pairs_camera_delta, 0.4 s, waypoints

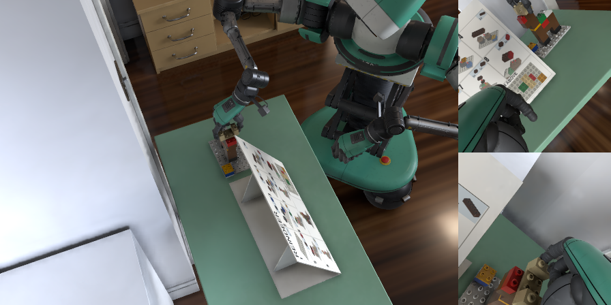R -2 -63 1688, 6 54 84, -92 35 -17, 37, tips 15 13 124, 14 85 125, 6 45 63, -10 43 56, -22 42 51. L 363 7 1647, 5 52 86, 100 -8 -1, 30, tips 15 -16 124, 15 -77 125, 7 -44 74, -10 -40 66, -22 -39 59. Base. Camera 1546, -8 -53 -84

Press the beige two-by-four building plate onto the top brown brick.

R: position x=+1 y=+7 z=+13 rotation rx=+0.5 ry=+1.3 rz=-0.9 grip=-15 thumb thumb_x=+2 thumb_y=+31 thumb_z=-6 index index_x=+3 index_y=-31 index_z=-5 middle middle_x=+0 middle_y=-1 middle_z=+0 ring ring_x=+0 ring_y=-1 ring_z=+0 little little_x=+1 little_y=-1 little_z=+0 | L: position x=-1 y=+2 z=+0 rotation rx=+0.0 ry=+0.2 rz=-0.7 grip=+1 thumb thumb_x=+0 thumb_y=+0 thumb_z=+0 index index_x=+0 index_y=-1 index_z=+0 middle middle_x=+0 middle_y=+0 middle_z=+0 ring ring_x=+0 ring_y=+0 ring_z=-1 little little_x=+0 little_y=+0 little_z=+0 | base forward=-1 left=+0 turn_left=+0.0
